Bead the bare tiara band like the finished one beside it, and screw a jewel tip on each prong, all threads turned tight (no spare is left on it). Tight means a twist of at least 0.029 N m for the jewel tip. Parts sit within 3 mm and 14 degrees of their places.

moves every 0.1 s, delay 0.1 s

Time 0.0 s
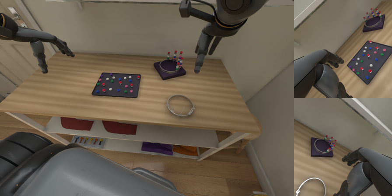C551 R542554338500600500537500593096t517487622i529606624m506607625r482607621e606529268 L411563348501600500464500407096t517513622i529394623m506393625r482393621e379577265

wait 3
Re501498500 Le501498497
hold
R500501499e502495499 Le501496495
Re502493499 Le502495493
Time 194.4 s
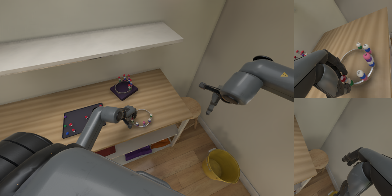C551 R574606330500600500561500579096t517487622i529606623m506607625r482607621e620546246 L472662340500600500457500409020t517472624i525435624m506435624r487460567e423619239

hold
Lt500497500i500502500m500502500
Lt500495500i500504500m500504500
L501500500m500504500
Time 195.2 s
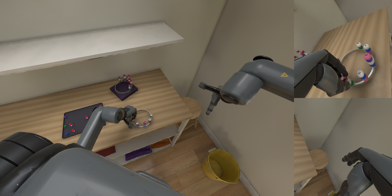C551 R574606330500600500561500579096t517487622i529606623m506607625r482607621e621546246 L472662340500600500457500410009t517466624i525440625m506442625r487460567e424619239

Lt500496498i500501499m500501499
L499500500500502500500t501492497i500503498m500501498r500500498
L499501500500513500500t501492498i500503499m500500499r500500497e491498507
L500501500500526500500t500495499
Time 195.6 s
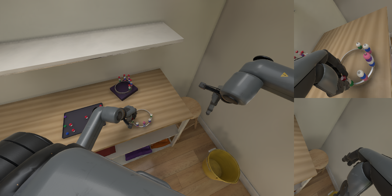C551 R574606330500600500561500579096t517487622i529606623m506607625r482607621e621546246 L472663340500600500454500411007t517465623i525440624m506443624r487460566e424619239

L500502500500537500500t500495499m500502500r500500497
L499502500499544500500t500494498i500504499m500503499r500500497
L499502501499547500500t501493498e478492543
L499502501499547500500t501492498i500505499m500504498r500500497
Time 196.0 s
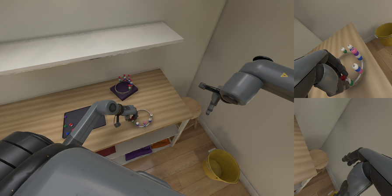C551 R574606330500600500561499579096t517487622i529606623m506607625r482607621e621546246 L472663341499600500412500452007t517464623i525440624m506443624r487460562e412615252

L499502500499547500500t501491497
L500502500499548500500r500500497
L500502500499548500500r500499498e506492548
L500502500499547500500r500499498
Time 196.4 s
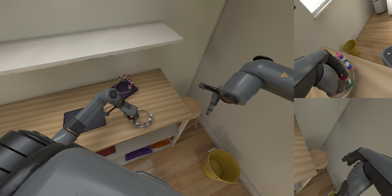C551 R574606330500600500561499579096t517487622i529606623m506607625r482607621e621546246 L472662341500600501402500522006t517464623i525441624m506443624r487460559e408612272

L500501500499547500500
L500501500499547501500
L500501500499541501500m500503499r500499499e516491533
L500501500499532501500
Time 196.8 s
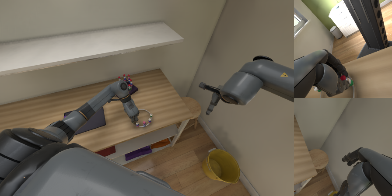C551 R574606330500600500561499579096t517487622i529606623m506607625r482607621e621546246 L472662341500600501440500580006t517464623i525440625m506443624r487459558e413607291

L499501500500518501500e505493515
hold
hold
hold
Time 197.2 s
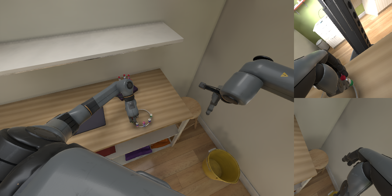C551 R574606330500600500561500579096t517487622i529606623m506607625r482607621e621546246 L472662342500600500460500592006t517464623i525440625m506443624r487458557e416604298

hold
L500500500t500495499i500503499m500502499r500499500
Lt500499500i500501500m500501500r500499500e497496503
Lt500501500i500499500m500499500r500501500
L500501500500497500500t500501500i500498500m500498500r500501500e496496502
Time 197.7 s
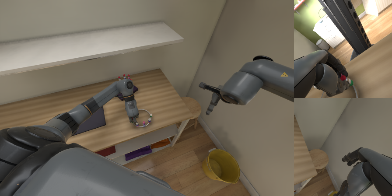C551 R574606330500600500561500579096t517487622i529606623m506607625r482607621e621546246 L472662341500600500459500591007t517465623i525440625m506443624r486457557e415603299

L500501499500485500500t500502500i500497500m500497500
L500501499500471500500t500502500i500497500m500497500
L500501499500458499500t500504500i500496500m500496500
L500501499501450500500i500498500
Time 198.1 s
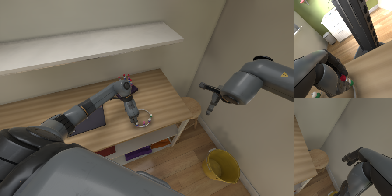C551 R574606330500600500561500579096t517487622i529606623m506607625r482607621e621546245 L472662341499600500440500580012t517467623i525437625m506440624r487458557e411603295

L500500498501447500500t500502500m500497500r500500502e482510451
L500499499501446500500t500501500m500498500r500501505
L500499499501446500500t500501500m500498501r500502506
L501500499501446500500r500501506e495508448
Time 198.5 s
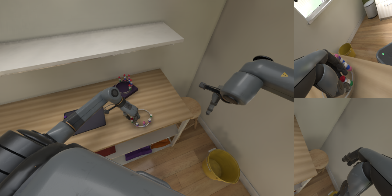C551 R574606330500600500561500579096t517487622i529606623m506607625r482607621e621546246 L472663341499600499401499513018t517470623i525435625m506437624r487459559e404607276

L501499499501446500500r500500505e509513446
L501498500502448500500
L501498500502454500500t500501500r500500502e527515456
L501498501501464500500e541519460
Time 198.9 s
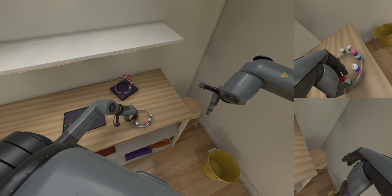C551 R574606330500600500561500579096t517487622i529606623m506607625r482607621e621546246 L472663341500600499422499437019t517471623i525435625m506435625r487460565e406612254

L500499501501479500500r500500501
hold
L500500501500499501500
hold
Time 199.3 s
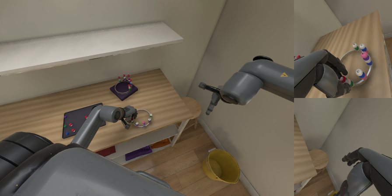C551 R574606330500600500561500579096t517487622i529606623m506607625r482607621e621546246 L472663341500600500448500415020t517472623i525435625m506435625r487460567e417617243

L500500500
Lt500498500i500503500m500503500
L500499499t500496500i500505500m500506500e505502496
L499498499t500496500i500505500e509503494
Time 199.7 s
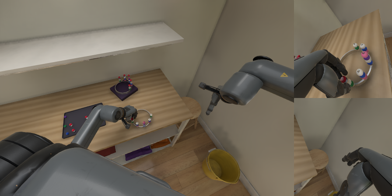C551 R574606330500600500561500579096t517487622i529606623m506607625r482607621e621546246 L472663341500600500448500414019t517471623i525436625m506436625r487460567e417617243

L499499499t500496500i499505500m500506500e509503494
Lt500496500i499505500m500506500e509502495
Li500501500m500506500
Lt500499500i500502499m500501499
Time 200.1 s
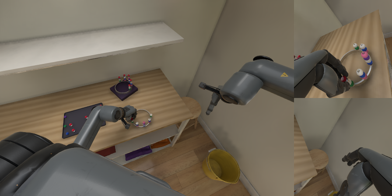C551 R574606330500600500561500579096t517487622i529606623m506607625r482607621e621546246 L472662340500600500448500415009t517467624i525441625m506443625r487460567e421618241

Lt501495498i500504498m500502498r500500499
L500501500500502500500t501493497r500500497
L500501500500513500500t501493498m500503498
L500502500500525500500t501493498i500505499m500503499r500500497
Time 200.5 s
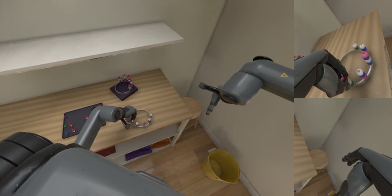C551 R574607330500600500561500579096t517487622i529606623m506607625r482607621e621546246 L472663340500600500447500415007t517467623i524442624m506444625r487460566e421618241

L499502500500535500500r500500497e468490534
L499502500499542500500t501491498m500503499r500500497
L499502501499545500500t501490497i500505498m500504498r500500497
L499502501499545500500i500506498r500500497
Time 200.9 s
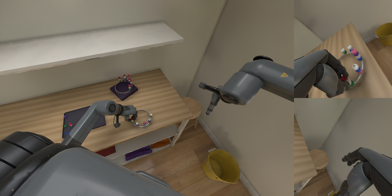C551 R574606330500600500561499579096t517487622i529606623m506607625r482607621e621546246 L472662341499600501413500451007t517466623i524442625m506444624r487460562e409614254

L499502501499545500500
L499502501499545500500r500499497
L499502502499546500500m500503499
L499502502499546500500e513492544
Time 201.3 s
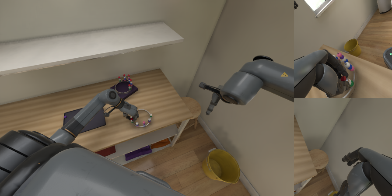C551 R574606330500600500561499579096t517487622i529606623m506607625r482607621e621546246 L472662341500600501401500517006t517466623i524442625m506445624r487459559e406610274

L500502502499545500500r500499499
L501502501499544501500
L500501501500539501500
L500501501500531501500
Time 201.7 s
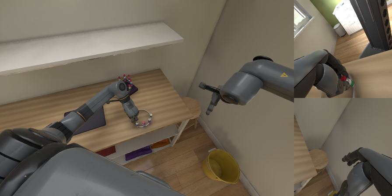C551 R574606330500600500561499579096t517487622i529606623m506607625r482607621e621546246 L472662341501600500434500575006t517466623i524442625m506445624r487458557e412606292

L500501500500518501500
L500501500
hold
hold
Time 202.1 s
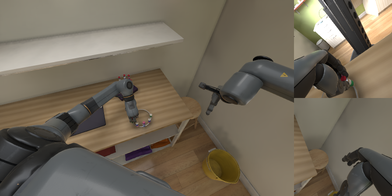C551 R574606330500600500561500579096t517487622i529606623m506607625r482607621e621546246 L472662341500600500459500591006t517466623i524442625m506445624r487458557e415603299

Lt501493498i500505498m500502499
Lt500498500i500502500m500501500
L500500500500500500500t500501500i500499500m500499500
L500500499500498500500t500501500i500499500
L500502499500487500500t500502500i500498500m500498500e491498494
L500502499500473500500t500502500i500497500m500497500
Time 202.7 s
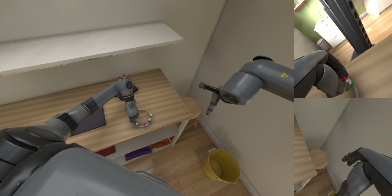C551 R574606330500600500561500579096t517487622i529606623m506607625r482607621e621546246 L472662341500600500456500590009t516468623i525441625m506444624r487458557e415603298

L499501499501462500500t500505500i501494500m500493500r500501502
L499500499501455500500m500492500r500501505
L499500499501452500500t500502500r500502506e482510457
L500500499501452500500m500497500r500501506
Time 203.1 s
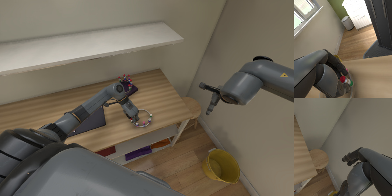C551 R574606330500600500561500579096t517487622i529606623m506607625r482607621e621546246 L472663341499600500413499549020t516472623i525435625m506436624r487459560e407605288

L501499499501451499500r500501505
L500499499501451499500e492506452
L500500498501452500500r500500502
L501499499501452500500e510511453
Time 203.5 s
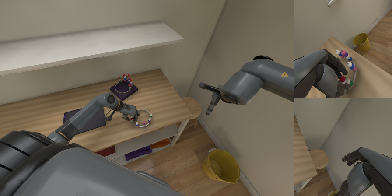C551 R574606330500600500561500579096t517487622i529606623m506607625r482607621e621546246 L472662341500600500403500477021t516472623i525435625m506435624r487460566e402608268

L501498500501451500500r500500501
L501499500501452500500e532517454
L502498500501459500500e548520456
L501498500501467501500
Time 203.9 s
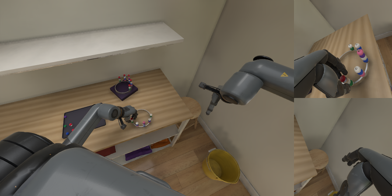C551 R574606330500600500561500579096t517487622i529606623m506607625r482607621e621546246 L472663340501600500442500418021t516472623i525435625m506435624r487460567e410614248

L500499500500481501500
hold
hold
L500501501t501498500i500504499m500502500
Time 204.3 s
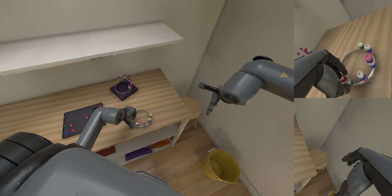C551 R574606330500600500561500579096t517487622i529606623m506607625r482607621e621546246 L472662340500600500463500407021t516472623i525435625m506435624r487460567e423618239

L500501501t501496500i499506499m500504500
Li500505500m500504500
Lt500496500i500504500m500505500
L500501500t500497500i500504500m500505500
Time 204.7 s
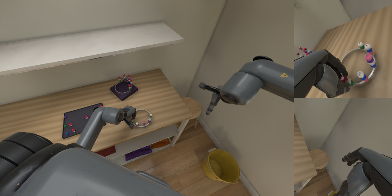C551 R574606330500600500561500579096t517487622i529606623m506607625r482607621e621546246 L472663340500600500462500407013t517468623i525439625m506438624r487460567e423618239

Lt500497500i500501500m500505500
Lt500499500i500499500m500505500
Li500501500m500500499
Lt500497499i500504499m500500499r500499498
L500501500500502500500i500504499r500500497e502501499
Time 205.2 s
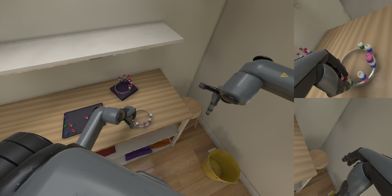C551 R574606330500600500561500579096t517487622i529606623m506607625r482607621e621546246 L472663340500600500462500407009t517467623i525440625m506443625r487460567e423618239

L500501500500513500500t500497499m500502500e499501504
L499502500500526500500r500500497
L499503500499538500500t501497499
L499503500499546500500t501496499r500499498
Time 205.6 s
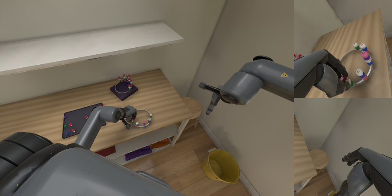C551 R574606330500600500561500579096t517487622i529606623m506607625r482607621e621546246 L472663341500600500445500417008t517466623i525441624m506443624r487460564e419618242

L498503500499548500500t501495499i500503499m500502499r500499498
L499502500499549500500r500499498
L499502501499549500500
L499502501499549500500r500500499
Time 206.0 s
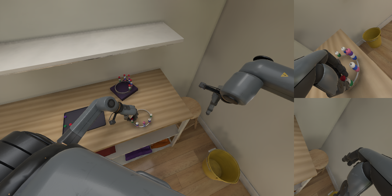C551 R574606330500600500561499579096t517487622i529606623m506607625r482607621e621546246 L472663341499600500404499473007t517466623i525441624m506443624r487459561e407612261

L499502501499549500500
L499502501499549500500e512492547
L500501501499549500500
L500501501499547500500
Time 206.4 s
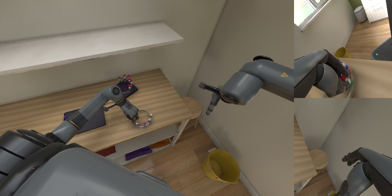C551 R574606330500600500561499579096t517487622i529606623m506607625r482607621e621546246 L472663341500600501411500546007t517466623i525441624m506443624r487459560e409609282

L500501501499541501500
L500501501499533501500
L500501501500519501500
L500501500500507500500
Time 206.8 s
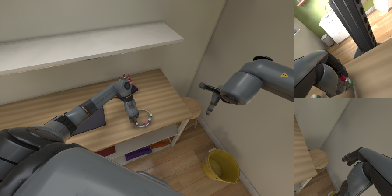C551 R574606330500600500561500579096t517487622i529606623m506607625r482607621e621546246 L472663341500600500454500589007t517466623i525441624m506443624r487459560e414604298

L500501500500501500500
hold
L500501500t500497499m500501499
Lt500499500i500501500m500501500
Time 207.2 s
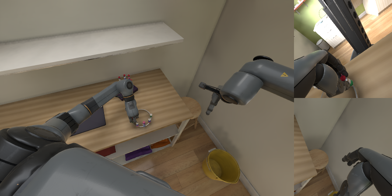C551 R574606330500600500561500579096t517487622i529606623m506607625r482607621e621546246 L472663342500600500459500591008t517466623i525441624m506443624r487459560e415603299

L500500500t500501500i500499500m500499500
Lt500501500m500499500
L500501500500498500500t500502500i500498500m500498500
L500501500500487500500t500503500i500497500m500497500
L499501500500474500500t500504500i500496500m500495500e492509479
L499500499500462500500t500502500m500497500
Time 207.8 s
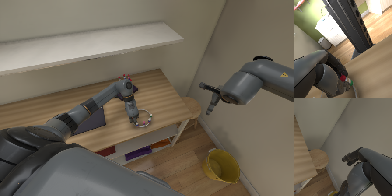C551 R574606330500600500561500579096t517487622i529606623m506607625r482607621e621546246 L472663341500600500451500587012t517468623i525438625m506441624r487459560e414604297

L499500498501455500500m500497500r500500501
L499500499501452500500t500501500m500498500r500501503
L500500499501451500500m500498500r500501505e488510453
L500500499501451500500r500501505
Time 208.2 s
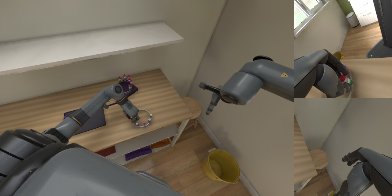C551 R574606330500600500561500579096t517487622i529606623m506607625r482607621e621546246 L472663341500600500409500540018t517470623i525436625m506437624r487459561e408608282

L500499499501452500500e496508451
L501499499501452500500r500500502
L501499499501452500500
L501499499501452500500i500499500e517509455
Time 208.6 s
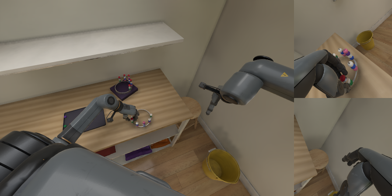C551 R574606330500600500561500579096t517487622i529606623m506607625r482607621e621546246 L472663341499600499405499468019t517471623i525436625m506435624r487460566e406612261

L501499500501453500500
L501498500501458500500e543515460
L501498500501467500500
L501499500501481501500
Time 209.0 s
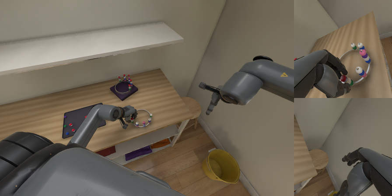C551 R574606330500600500561500579096t517487622i529606623m506607625r482607621e621546246 L472663341501600500448500415020t517471623i525435625m506435624r487460566e418617242

hold
hold
hold
L501499500t500498500i500503500m500502500
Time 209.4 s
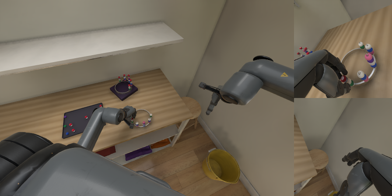C551 R574606330500600500561500579096t517487622i529606623m506607625r482607621e621546246 L471663340500600500463500407020t517471623i525435625m506435624r487460566e425619238

L502499499t500496500i500505500m500505500
hold
L501501500t500496500i500505500m500505500
Lt500497500i500505500m500505500
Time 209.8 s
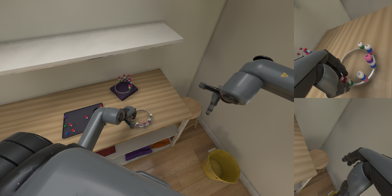C551 R574606330500600500561500579096t517487622i529606623m506607625r482607621e621546246 L472663340500600500463500407013t517468623i525439625m506439624r487460566e425619238

Lt500497500i500505500m500500501
Lt500501500i500501500m500501500
Lt500496499i500502499m500502499r500500499
Lr500500497
L499501500499503500500i500503499m500503499
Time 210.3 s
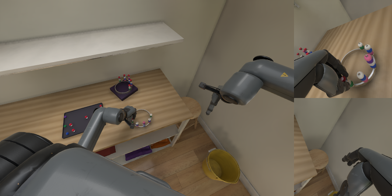C551 R574606330500600500561500579096t517487622i529606623m506607625r482607621e621546246 L472663340500600501463500407009t517467624i525442625m506442625r487460566e425619238

L499501500499515500500r500500497e490499508
L499502500500527500500r500499498e483497515
L499502500500533500500r500499498
L499502500499532500500t501495499
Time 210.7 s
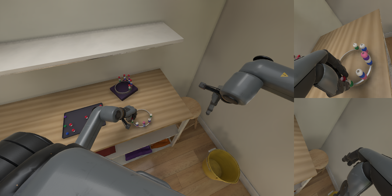C551 R574606330500600500561500579096t517487622i529606623m506607625r482607621e621546246 L472663341500600500444500417008t517467623i524442625m506442625r487459563e421618242

L498502500499520499500r500500499
Lr500500499
L500502499500501500500t499495499i500503499r500500498
hold
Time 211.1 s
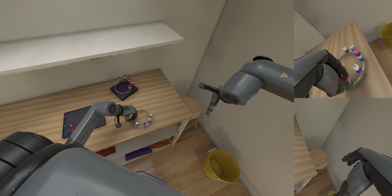C551 R574606330500600500561500579096t517487622i529606623m506607625r482607621e621546246 L472663341501600500421500438008t518466623i525442625m506443624r487459561e414616249

Lt500493498i500504499m500503499
L499503500t501488496i500506498m500505498
L500504500t501485495i499508497m500507497r500499499
L500505501r500499498
